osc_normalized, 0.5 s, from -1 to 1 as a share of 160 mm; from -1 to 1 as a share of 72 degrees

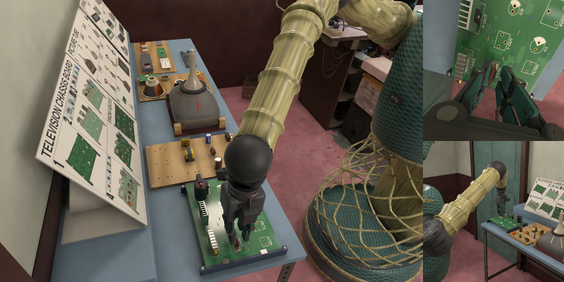R 784 316 68, 1 1 -100, -99 -11 -1, 20. Camera 913 668 658, -13 -75 -65, -99 16 2

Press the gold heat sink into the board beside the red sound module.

[0.126, -0.515, 0.225, -0.002, 0.000, 0.261, 0.39]
